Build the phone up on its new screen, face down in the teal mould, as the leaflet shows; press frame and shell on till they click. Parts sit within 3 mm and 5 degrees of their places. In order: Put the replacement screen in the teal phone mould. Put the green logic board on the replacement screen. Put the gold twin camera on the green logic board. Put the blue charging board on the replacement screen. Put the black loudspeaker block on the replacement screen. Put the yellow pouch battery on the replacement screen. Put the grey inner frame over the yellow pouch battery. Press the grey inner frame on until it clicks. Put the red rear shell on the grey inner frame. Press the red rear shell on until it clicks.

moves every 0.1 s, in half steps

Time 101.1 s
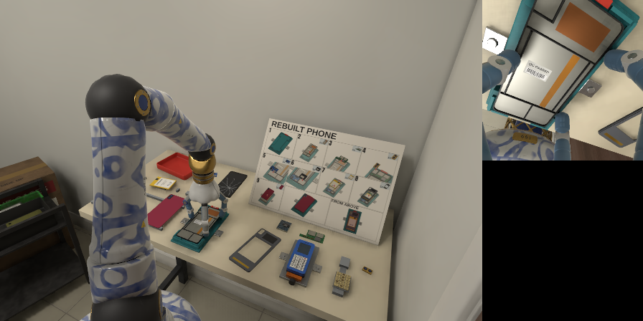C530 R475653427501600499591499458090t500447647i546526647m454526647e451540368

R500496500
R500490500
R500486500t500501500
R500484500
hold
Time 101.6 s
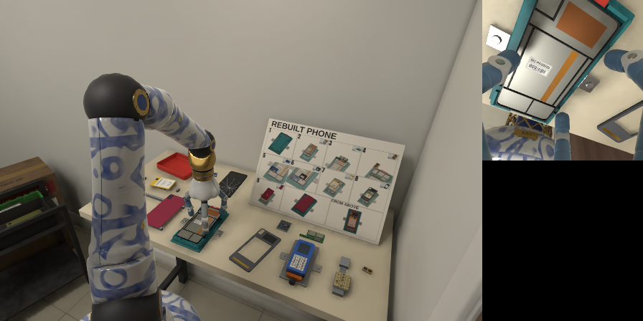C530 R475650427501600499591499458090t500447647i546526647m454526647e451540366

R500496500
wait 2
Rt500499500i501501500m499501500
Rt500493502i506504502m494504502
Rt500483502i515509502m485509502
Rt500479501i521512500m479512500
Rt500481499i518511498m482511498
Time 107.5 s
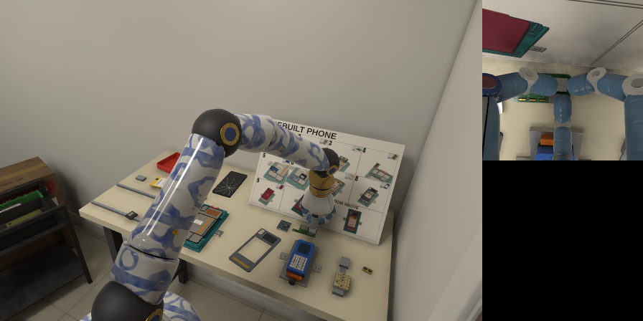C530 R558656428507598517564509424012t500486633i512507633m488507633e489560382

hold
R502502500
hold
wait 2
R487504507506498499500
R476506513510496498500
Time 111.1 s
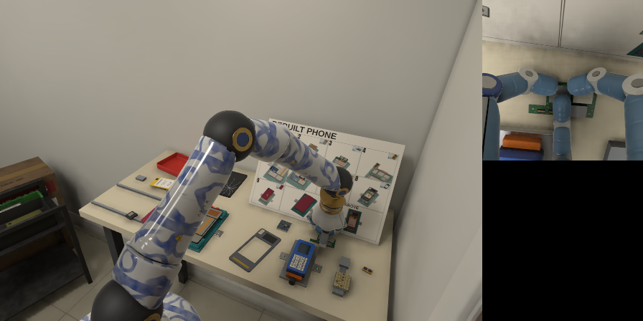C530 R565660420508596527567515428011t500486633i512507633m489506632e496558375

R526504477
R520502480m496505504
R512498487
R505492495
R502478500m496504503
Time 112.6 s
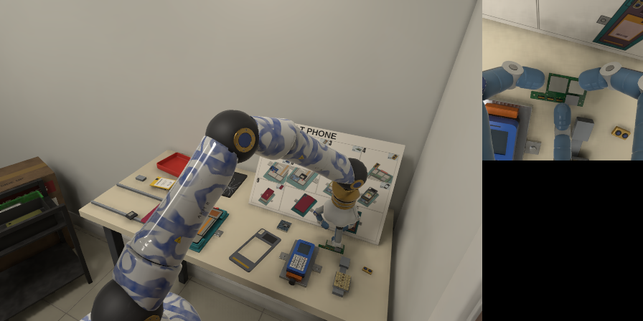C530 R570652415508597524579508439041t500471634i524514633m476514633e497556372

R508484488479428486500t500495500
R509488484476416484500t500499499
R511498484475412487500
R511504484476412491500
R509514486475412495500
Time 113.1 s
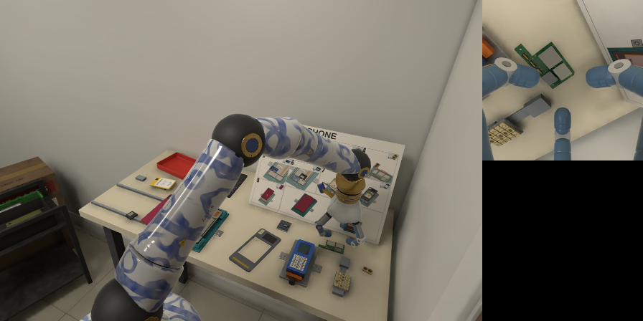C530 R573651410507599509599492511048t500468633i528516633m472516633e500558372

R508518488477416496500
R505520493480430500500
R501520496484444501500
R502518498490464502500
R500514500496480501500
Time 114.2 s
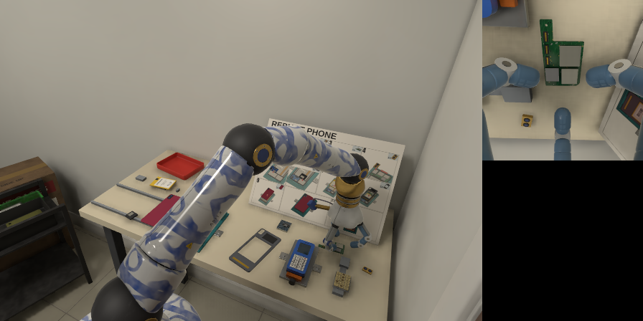C530 R574657409506600498579497561048t500468633i528516633m472516633e504563373

R502512498498500498500
R502510500
R502510500
R502512498
R500512498
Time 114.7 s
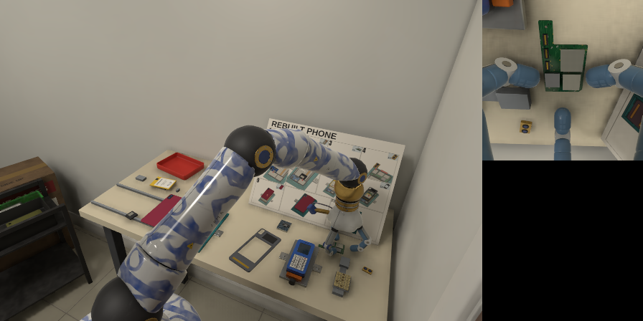C530 R574660408506600497579497561048t500468633i528516633m472516633e505565374

R498510500
R500510500
R500508500
R500498500
R500498500
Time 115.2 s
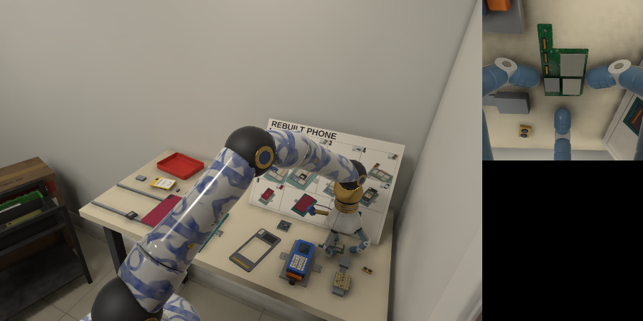C530 R574661408506600497579497561048t500468633i528516632m472516633e505565374

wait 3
Ri500499500
Rt500502500i498498500m503499500
Rt500504500i496497500m504497500
R500502500i496498500m504497500
Rm503498500
Rt500499500i498498499m502499499
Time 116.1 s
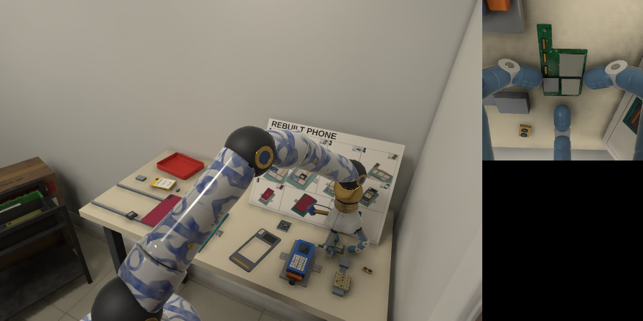C530 R574661408506600497579497561042t500470633i525515633m476513633e505565374

R502504500t500501499i495497498m504498498
hold
Rt500504498i494496498m504498498
Ri495495498
hold
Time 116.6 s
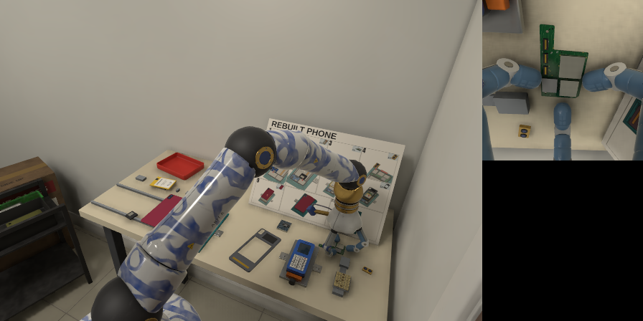C530 R574662408506600497579497561038t500470633i523516632m481511630e505565374

hold
R498488500
R494470501i496494498
R477444507
R456426515
R429426524i497493498
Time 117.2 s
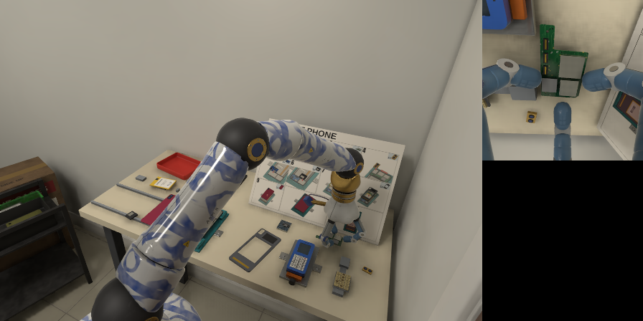C530 R569652410507600497579496561037t500470633i523515632m481511630e500559373

R410436530
R395448535
R389460538498498502500
R385472539
R385482539498498502500
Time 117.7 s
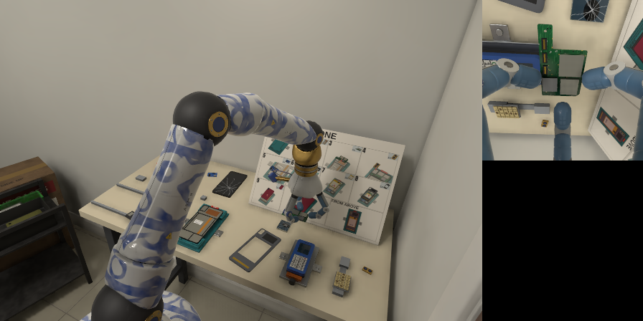C530 R543639419507600497579497561038t500470633i524515633m481511630e482547370

R383488539
R383494539498498500500
R383502539
R385508539500498502500
R385516539500498502500
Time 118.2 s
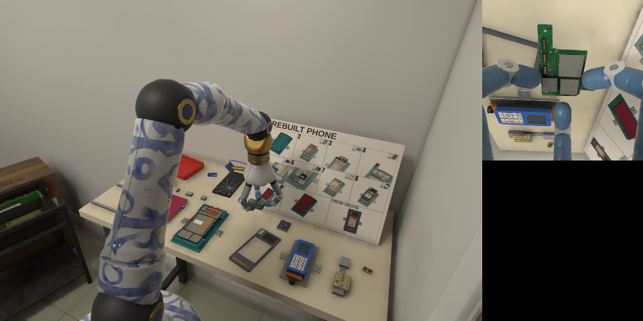C530 R513638429507600496578497562038t500470633i524515633m481511630e469542368

R387522537
R391534536500498500500
R399544534
R420552528500498500500
R443554520
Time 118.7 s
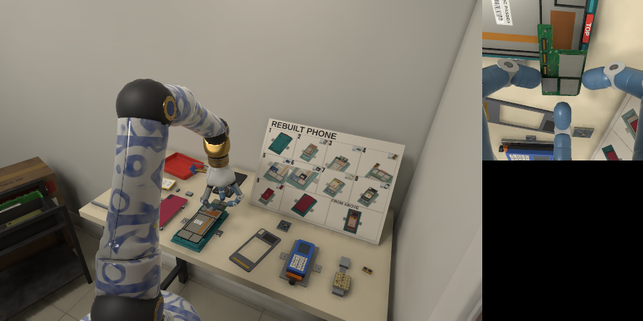C530 R486648438508600496577497564038t500470633i524515633m481511630e460544373

R469544508
R488530502
R498514500
hold
hold
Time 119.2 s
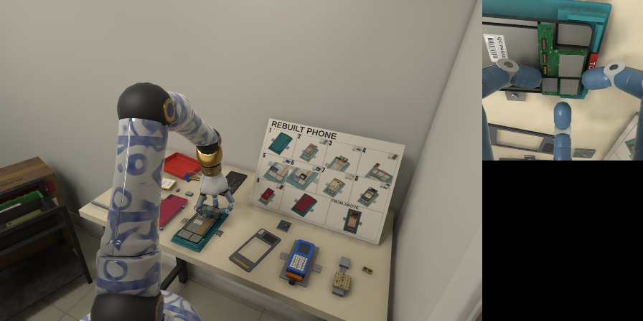C530 R482655439507600496577497564038t500470633i524515633m481511630e459546377

hold
R500500500500502500500
R502500500500504500500
R502504500500506500500
R502508500
R500510500
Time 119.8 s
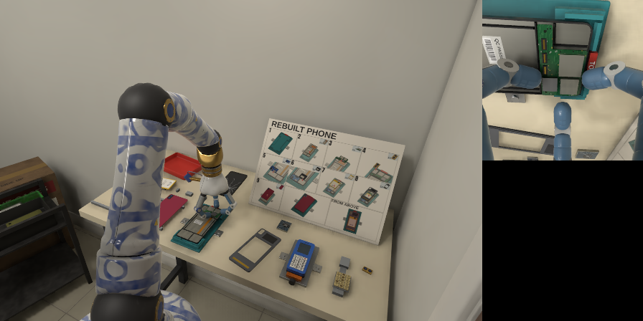C530 R482656439507600496579497561038t500469633i524515633m481511630e459547377

R500508500
R500498498
hold
hold
hold
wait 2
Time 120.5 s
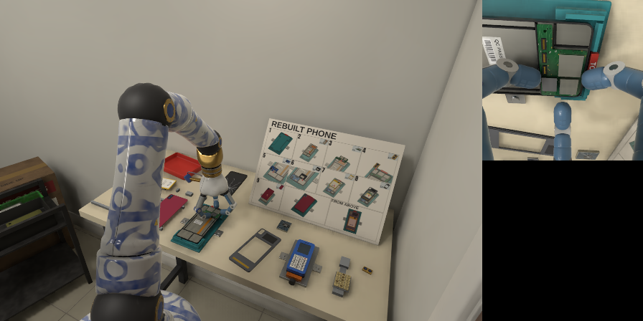C530 R482656439507600496579497561038t500469633i524514633m481511630e459547377

hold
R500498500
R500496500
R502498502
R502500502500498500500
R500504500
R500506500
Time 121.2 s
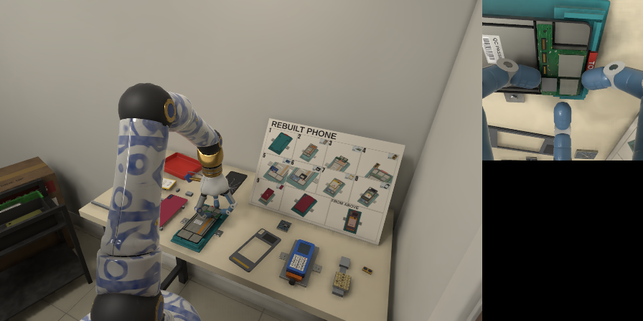C530 R483656439507600496578497562038t500469633i524514633m481511630e459547377

R500508500
R500500500
hold
hold
hold
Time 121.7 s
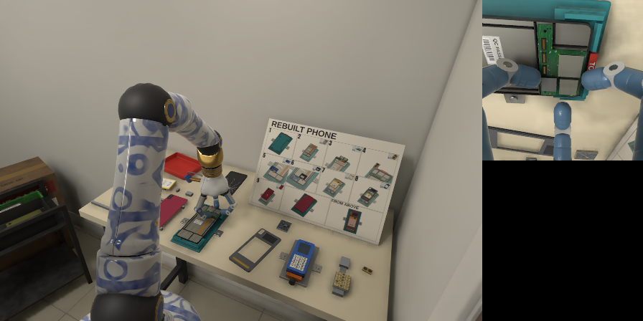C530 R482656439507600496578497562038t500469633i524514633m481511630e459547377

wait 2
Ri497495498
Rt500502499i499498499
Rt500500501i501500500
Rt500499501i501501500m499501500
Rt500499501i502501500m498501500
R500500500
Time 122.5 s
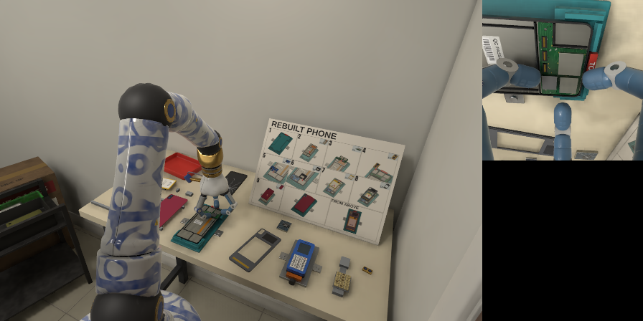C530 R482656439507600496578497562040t500469633i525515632m480512630e459547377

hold
Rt500498501
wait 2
R500500500
R500496500t500498500
R500492500t500499499
R500486500t500499500i502501500m497502500
R500484500t500501500m494503501
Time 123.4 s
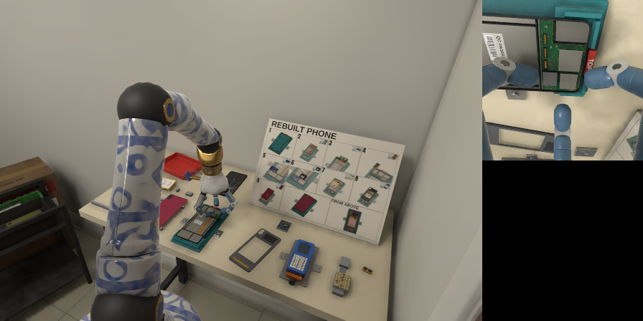C530 R482654439507600496578497562044t500467633i527516632m478513630e459546377

R500488500t500501499m494503502
Rm496503502
hold
Rm499501501
R500498500t500502500i498498500m501499500
R502486500t500508500i493496500m506496500
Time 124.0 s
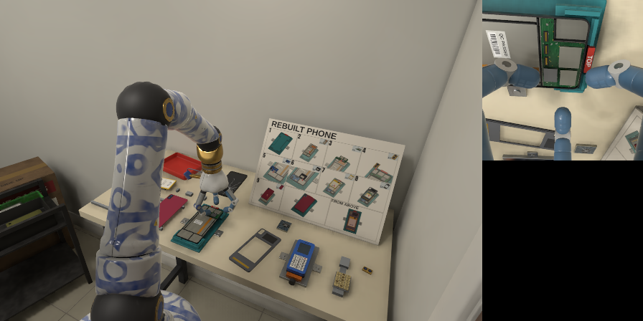C530 R482653439507600496578497562046t500469632i527516632m474515632e459546376

R505470497t500506501i495497500m505497500
R518444490508500498500t500506498i492495497m509495497
R535426481515500495500t500501500i499499500m501500500
R555420469524502489500t500504500i496498501m503498501
R571428459531504484500t500503501m502499502
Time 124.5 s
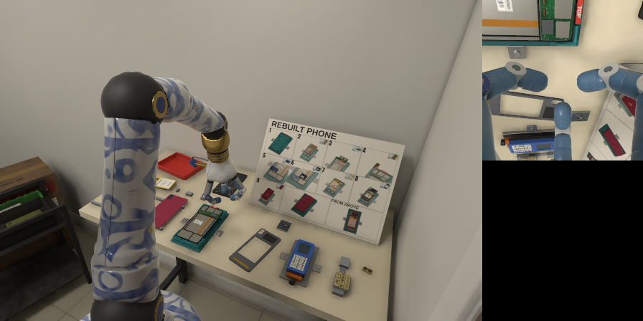C530 R490638435511599507578487561032t500476632i520512632m480512632e459538363

R581442455535504479500t500503501
R587454454534506475500t500506497i491494495m509495495
R591464453531506471500t500501500i499499500m501499500
R592472451529508470500
R596480448524510467500
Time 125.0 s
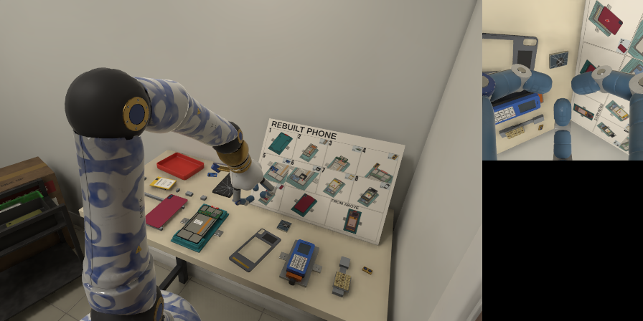C530 R516626423536586535573451546023t500480632i516509632m484509632e460531340

R596486450518510468500m498501501
R600492452507512472500i501501500
R606496450496514478500
R612502449489516484500
R612506449486516489500
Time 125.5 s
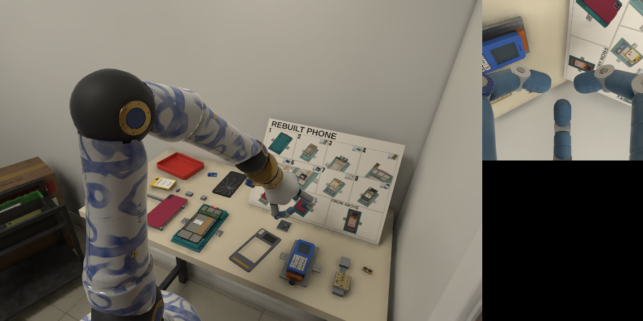C530 R543625409556577531567437539025t500479633i517510633m483510633e462531339

R612512449477516498500
R611518452473518507500
R607526454469518518500
R599532456470516524500
R594542459473514528500
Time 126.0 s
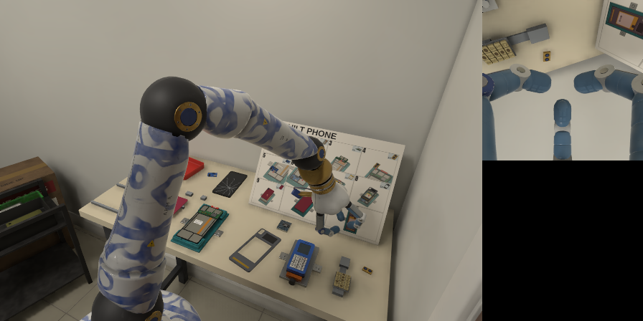C530 R570631397547588503580456542025t500479633i518510633m483510633e476538355

R590552460473512530500
R583564465477512529500
R575576467479510527500
R555580477485508519500
R534576485492504512500
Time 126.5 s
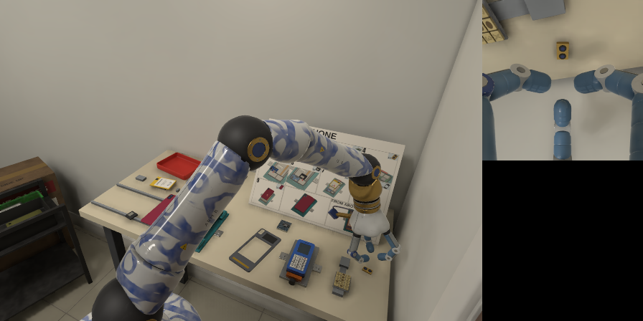C530 R588650388524596483590484540025t500479633i518510633m483510633e502557367

R515556493497502505500
R505538497
R502518500
R500506500
hold
